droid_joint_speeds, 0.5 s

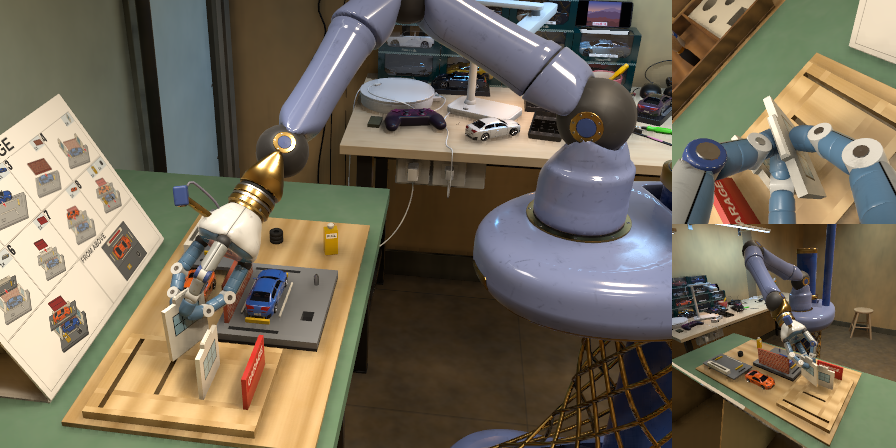R joints 40 60 57 104 -5 0 91, 665 149 111, 57 59 -58, 2 -71 -70, 2, tips 0 -8 145, 11 6 147, -6 2 145. Torso joints 539. Base. Camera 610 977 684, -14 -86 -49, -99 16 0

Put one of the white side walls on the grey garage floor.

[-0.48, -0.55, -0.43, 0.59, 0.77, -1.02, 0.46, 1.00, 0.000, 0.000, 0.000, -0.001, -0.003, -0.001, 0.000, 0.000, 0.000, 0.001, 0.000, 0.000, 0.000]
